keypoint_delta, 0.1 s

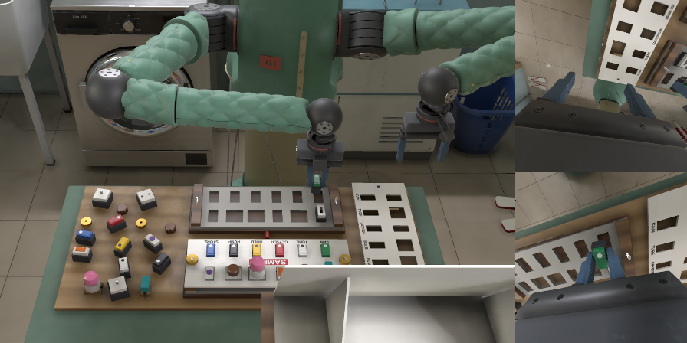R 168 1141 1187, 0 100 0, 100 0 -5, 23. L 415 1051 1187, 0 100 0, -100 0 -2, 90. Base. Camera 1232, 1 68 73, 100 -2 0

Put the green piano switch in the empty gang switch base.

R509520501509499496491499501 L499500500500500500500500500 B500500500
